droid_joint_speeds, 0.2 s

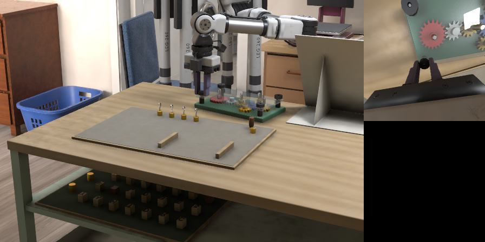R joints -19 89 83 116 -92 -97 140, 584 -276 58, 0 0 -100, 84 54 0, 24. Torso joints 619. Base. Camera 2338 -992 604, -89 33 -32, 35 94 -1

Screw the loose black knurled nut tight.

[0.00, 0.00, 0.00, 0.00, 0.00, 0.00, -0.01, 0.64, 0.000, 0.000, 0.000, 0.00]
